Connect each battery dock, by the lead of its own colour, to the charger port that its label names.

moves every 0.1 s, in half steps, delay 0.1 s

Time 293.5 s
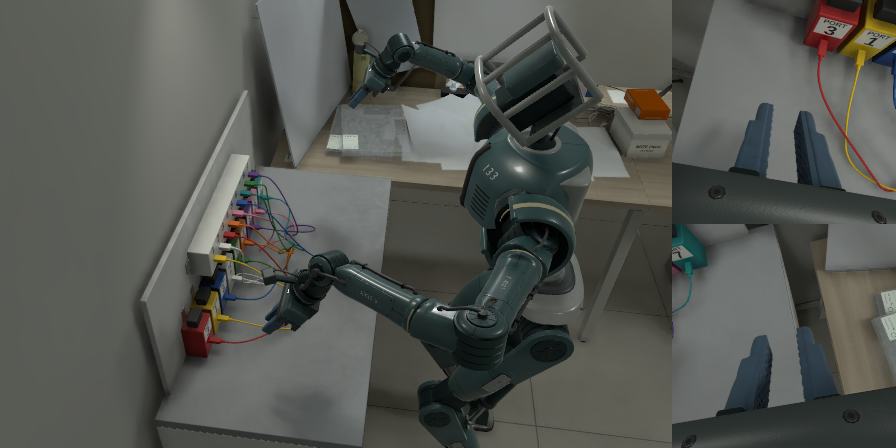C541 R518736649443582508513500599022e612726667 L474753457443582507513500599019e565704409

L561438458
L558442462
L544454470
L530470480
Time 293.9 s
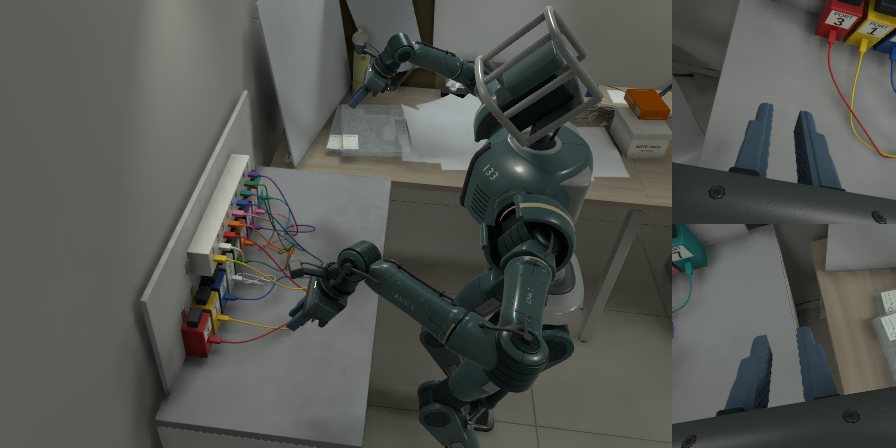C541 R518736649443582508513500599022e612726667 L487740449443582507513500599019e579709403

L515486490
hold
L500498500
hold
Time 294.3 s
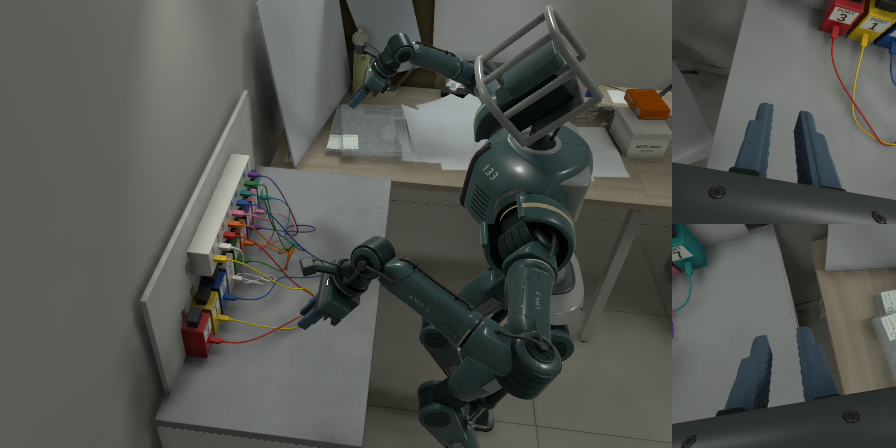C541 R518736649443582508513500599022e612726667 L491736446443582507513500599019e582711402

hold
hold
hold
hold
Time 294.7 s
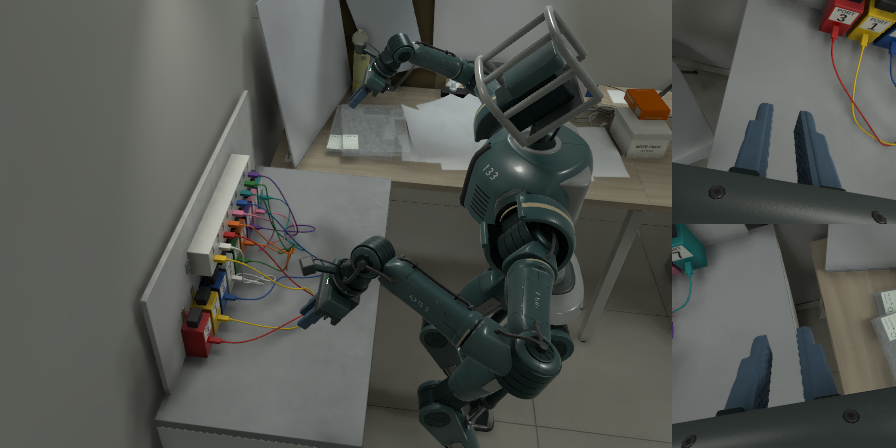C541 R518736649443582508513500599022e612726667 L491736446443582507513500599019e582711402

hold
hold
hold
hold
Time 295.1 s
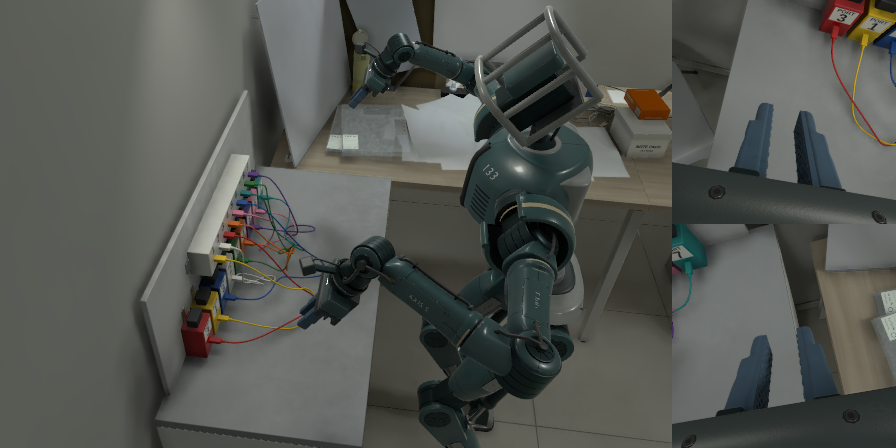C541 R518736649443582508513500599022e612726667 L491736446443582507513500599019e582711402

done
